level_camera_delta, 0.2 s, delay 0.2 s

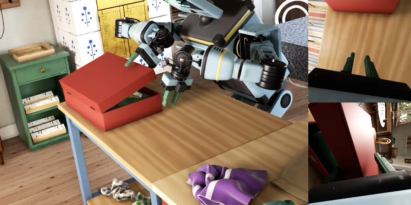R -161 611 1896, -73 54 -42, -46 -84 -27, 81. L -16 663 1609, -38 91 17, 84 26 49, 29. Base. Camera 791, -4 38 93, 99 11 0

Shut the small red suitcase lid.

R507510504500500500499 L500500500
